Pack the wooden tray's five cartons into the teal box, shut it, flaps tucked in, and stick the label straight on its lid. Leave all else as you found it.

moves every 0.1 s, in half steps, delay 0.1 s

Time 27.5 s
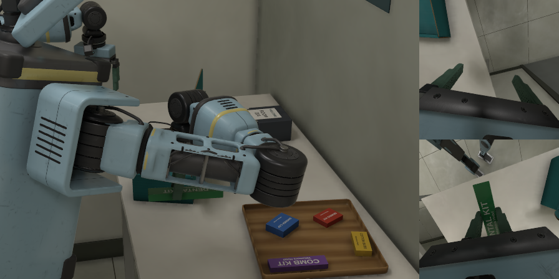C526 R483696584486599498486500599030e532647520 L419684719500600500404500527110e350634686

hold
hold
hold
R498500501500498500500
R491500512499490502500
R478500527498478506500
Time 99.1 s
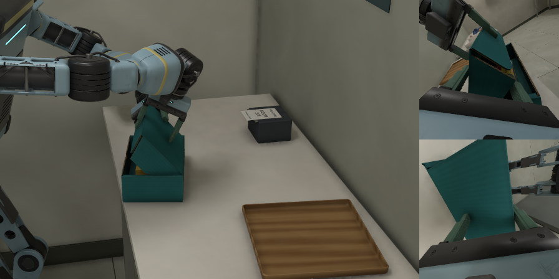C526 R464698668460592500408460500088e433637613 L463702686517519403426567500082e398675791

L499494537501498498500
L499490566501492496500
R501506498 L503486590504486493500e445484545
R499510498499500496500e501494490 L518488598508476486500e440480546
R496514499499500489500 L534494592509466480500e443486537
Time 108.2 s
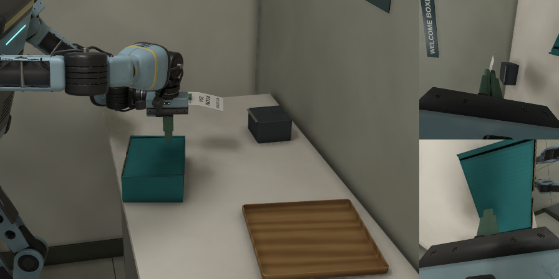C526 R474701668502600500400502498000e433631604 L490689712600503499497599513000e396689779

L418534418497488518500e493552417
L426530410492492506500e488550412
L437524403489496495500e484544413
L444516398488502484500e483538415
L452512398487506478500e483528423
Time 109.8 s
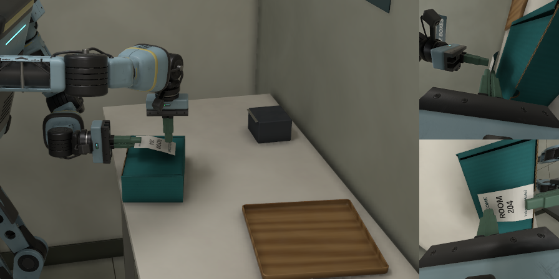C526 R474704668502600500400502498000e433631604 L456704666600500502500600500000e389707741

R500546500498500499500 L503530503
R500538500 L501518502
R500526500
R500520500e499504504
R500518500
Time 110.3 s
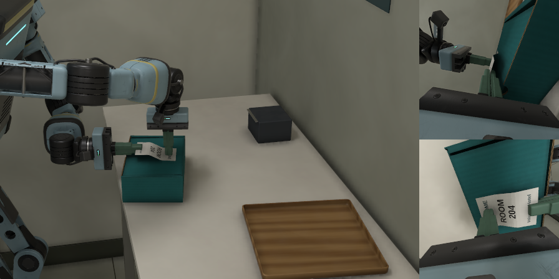C526 R474713668502600499400502498000e433637606 L457708667600500501500600500000e388708743

hold
hold
L499500498501500498513
hold
L501500498
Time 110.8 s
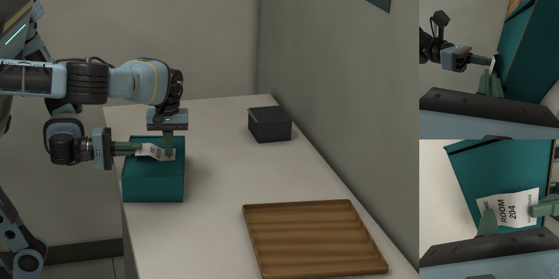C526 R474713668502600500400502498000e433637606 L456708667600499501501600500011e388708743

hold
L492502498
L478502498e495502505
L464500505e489504511
L459496520e483504525
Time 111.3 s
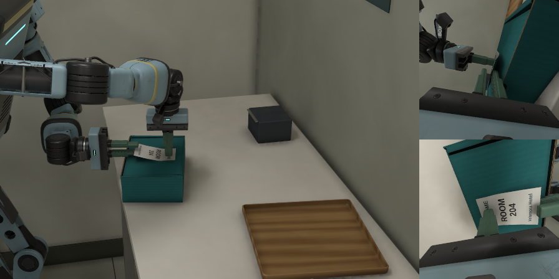C526 R474713668502600500400502498000e433637606 L453708667600499501501600500013e387708743

R500514500 L464490544e481502547
L471480569e482494570
R500516500 L479480573e485488573
L487482557500500500500
R500506500 L491490533
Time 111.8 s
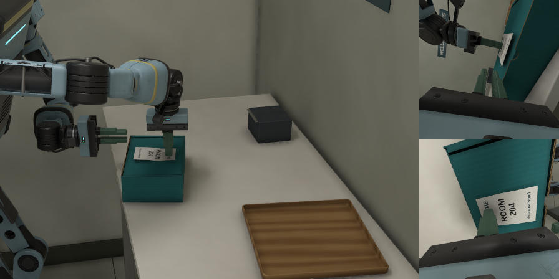C526 R474713668502600500400502498000e433637606 L444704681600500501500600500013e383707756

R500488500 L498496514
R480480499
R445484498
R438504498
R468520498
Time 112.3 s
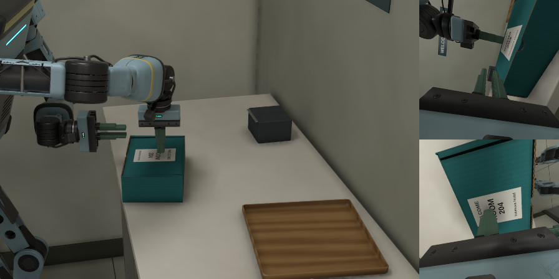C526 R469711668502600500400502498000e433635603 L444703684600500501500600500013e382706761

R494526500e499508502
R502520501e500506506
R500514500e501506504
hold
R498506499499500502500
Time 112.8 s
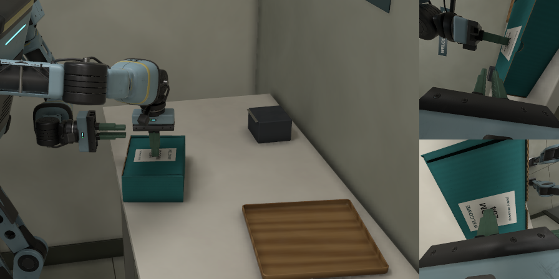C526 R465714668502600500400502499000e433635601 L443703684600500501500600500013e382706761

R498488499
R477478500
R444482500
R438504498
R467522500e499504496
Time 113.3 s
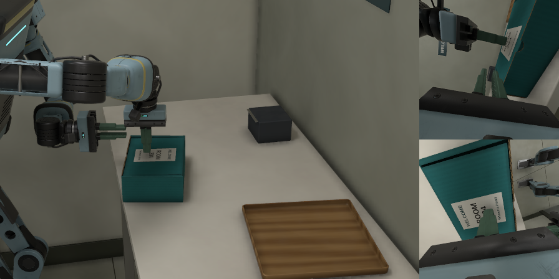C526 R457711668502600500400502498000e433633599 L444703684600499501501600500013e382706761

R492526500e499508504
R500520500e499508504
R500514500
hold
R500500500
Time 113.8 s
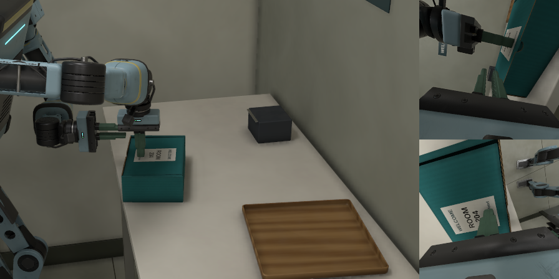C526 R455714668502600500400502499000e432634598 L443703684600500501500600500013e381706761

R500474500
R500462500
R500474500
hold
hold
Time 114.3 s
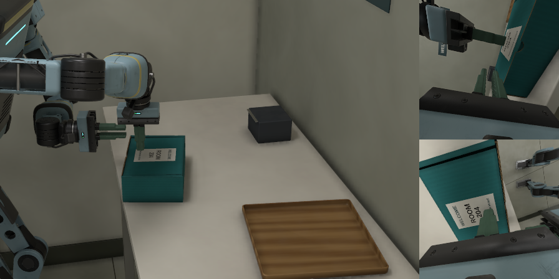C526 R455709668502600500400502499000e432631597 L444703684600500501500600500013e382706761

hold
R500488485500500500540 L496490514500500500540
R500474467500500500540 L494476531500500500540
R500456446500500500540 L491458549500500500540
R500444430500500500540e483460431 L490448561500500500540
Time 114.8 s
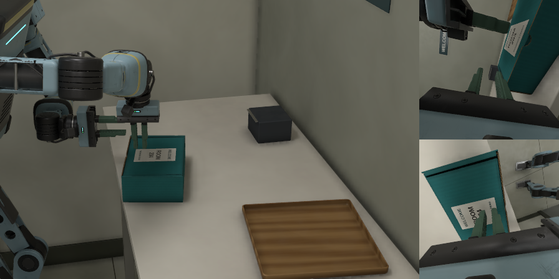C526 R455705663502600500400502499020e432630594 L443700689600500501500600500036e381705764

R502438422500500500540e476456425 L490454555500500500540
R500440423499500502540e472466426 L494468538500500500540
R500452438499500502540e476474444 L497484518500500500539
R501470459500500500539e483482464
R499486479 L499500502
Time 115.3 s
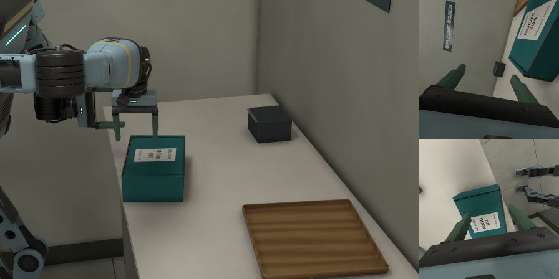C526 R455691646502600500400502499085e426620575 L441691699600500500500600500100e380700775

R502494494
hold
hold
hold
hold
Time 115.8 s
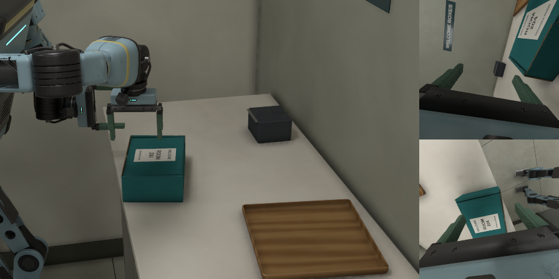C526 R455689643502600500400502499109e424619573 L441691699600500501500600500110e380700776

hold
hold
hold
hold
hold
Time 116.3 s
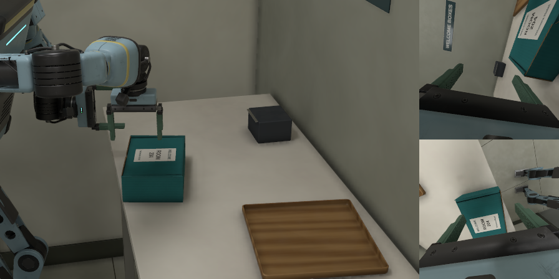C526 R455689643502600500400502499109e424619573 L441691699600500501500600500110e380700775

done
